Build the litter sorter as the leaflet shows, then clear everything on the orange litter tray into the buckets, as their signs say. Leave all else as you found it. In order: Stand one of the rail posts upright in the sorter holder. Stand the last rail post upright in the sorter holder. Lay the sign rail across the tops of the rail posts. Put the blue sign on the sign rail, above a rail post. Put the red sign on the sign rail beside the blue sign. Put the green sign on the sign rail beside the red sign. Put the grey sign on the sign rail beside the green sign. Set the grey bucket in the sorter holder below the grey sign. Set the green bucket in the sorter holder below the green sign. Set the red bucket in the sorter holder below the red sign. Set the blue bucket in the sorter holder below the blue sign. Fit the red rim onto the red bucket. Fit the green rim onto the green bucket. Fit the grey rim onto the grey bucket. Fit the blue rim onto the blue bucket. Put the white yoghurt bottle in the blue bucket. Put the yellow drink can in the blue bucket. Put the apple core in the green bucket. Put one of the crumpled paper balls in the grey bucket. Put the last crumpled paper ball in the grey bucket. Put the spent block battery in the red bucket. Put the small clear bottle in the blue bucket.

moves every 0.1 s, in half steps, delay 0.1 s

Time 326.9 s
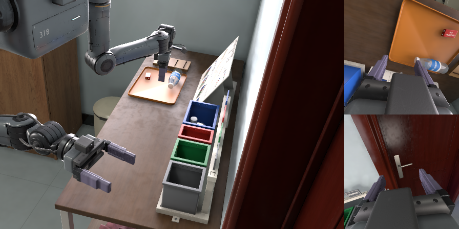C537 R482658401589504455455500411094e345661441 L506725630500600500512500599075e446674565

L454520616502496499500
L454522614502496499500
L456522604500496500500
L463520593501496502500
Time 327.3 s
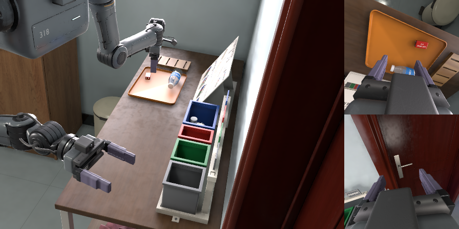C537 R482658401589504455455500411094e345661441 L495730656500600500507500600075e456672576

L475518567
L485518541500500500500
L494518518
L499514506
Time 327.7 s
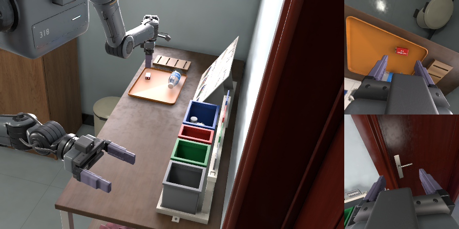C537 R482659401589504455455500411094e345661441 L489733672500600500505500600075e461668587

L499510498
L499506498
hold
hold
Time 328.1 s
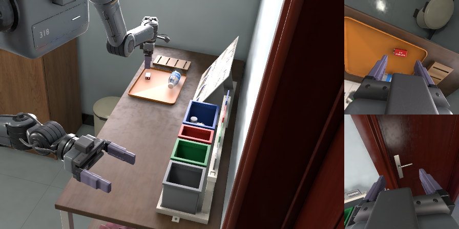C537 R482658401589504455455500411094e345661441 L488735672500600500505500600075e462667588

hold
L502510499
L502520499
L502538499e503500503
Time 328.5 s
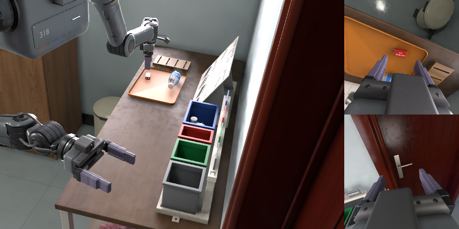C537 R482658401589504455455500411094e345661441 L489737672500600500505500600075e462667588

L503552500
L500560500
L501556502
L502544499
